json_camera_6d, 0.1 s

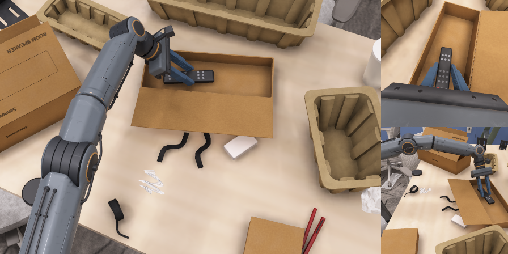R -5 -162 1499, 61 33 72, 5 89 -45, 41. Camera 1287, -2 -46 -89
{"arm": {"position": [-0.005, -0.162, 1.499], "rotation": [0.791, -0.310, -0.528, 0.048, 0.891, -0.451], "gripper": 0.041}}

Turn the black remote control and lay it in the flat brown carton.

{"arm": {"position": [-0.005, -0.162, 1.500], "rotation": [0.794, -0.309, -0.524, 0.050, 0.892, -0.450], "gripper": 0.070}}
